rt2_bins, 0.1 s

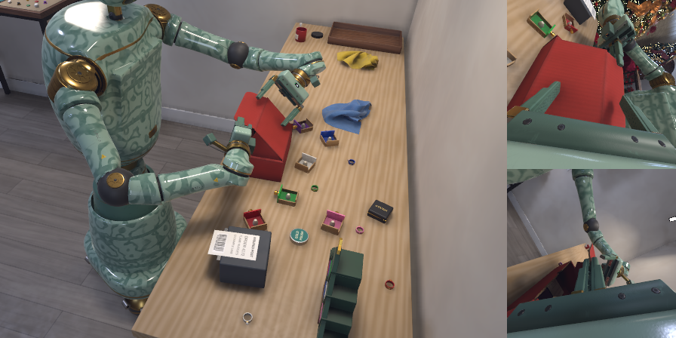R 490 -82 186, -24 97 4, 23 1 97, 2. L 559 50 167, -42 -79 -45, -71 -2 70, 110. Base. Camera 765 -1054 854, -17 75 -64, 96 26 4

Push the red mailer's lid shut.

0 128 128 123 129 103 128 254 127 128 127 128 120 128 0 128 128 128
